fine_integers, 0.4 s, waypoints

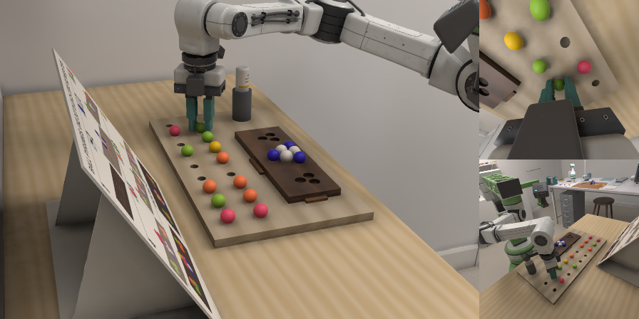R 908 -62 32, 0 0 -100, 96 -29 0, 23. Camera 954 1120 532, -10 -89 -44, -99 10 1
90781,-6162,3241,-25222,-18692,28,2280

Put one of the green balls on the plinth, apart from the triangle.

89660,-4726,6855,-25246,-18702,-1,1980
